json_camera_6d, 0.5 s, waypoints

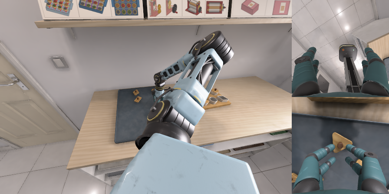R 93 41 748, 0 74 67, 27 65 -72, 25, tips 19 -21 131, 19 21 131, -19 20 131, -19 -20 131. L -529 262 105, 0 74 67, 34 -63 70, 112, tips 19 66 131, 19 -66 131, -19 -66 131, -19 66 131. Base. Head -70 42. Camera 577, 0 -74 -67
{"right": {"position": [0.093, 0.041, 0.748], "rotation": [0.964, -0.178, 0.197, 0.266, 0.646, -0.715], "gripper": 0.025, "thumb": [0.019, -0.021, 0.131], "index": [0.019, 0.021, 0.131], "middle": [-0.019, 0.020, 0.131], "ring": [-0.019, -0.020, 0.131]}, "left": {"position": [-0.529, 0.262, 0.105], "rotation": [-0.941, -0.226, 0.251, 0.338, -0.630, 0.699], "gripper": 0.112, "thumb": [0.019, 0.066, 0.131], "index": [0.019, -0.066, 0.131], "middle": [-0.019, -0.066, 0.131], "ring": [-0.019, 0.066, 0.131]}, "base": [0.000, 0.000, 0.000], "head": [-1.226, 0.733]}

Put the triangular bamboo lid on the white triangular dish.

{"right": {"position": [0.093, 0.050, 0.757], "rotation": [0.964, -0.179, 0.196, 0.265, 0.648, -0.714], "gripper": 0.024, "thumb": [0.019, -0.021, 0.132], "index": [0.019, 0.021, 0.131], "middle": [-0.019, 0.020, 0.131], "ring": [-0.019, -0.020, 0.131]}, "left": {"position": [-0.529, 0.262, 0.106], "rotation": [-0.941, -0.226, 0.251, 0.338, -0.630, 0.700], "gripper": 0.112, "thumb": [0.019, 0.066, 0.131], "index": [0.019, -0.066, 0.131], "middle": [-0.019, -0.066, 0.131], "ring": [-0.019, 0.066, 0.131]}, "base": [0.000, 0.000, 0.000], "head": [-1.225, 0.733]}
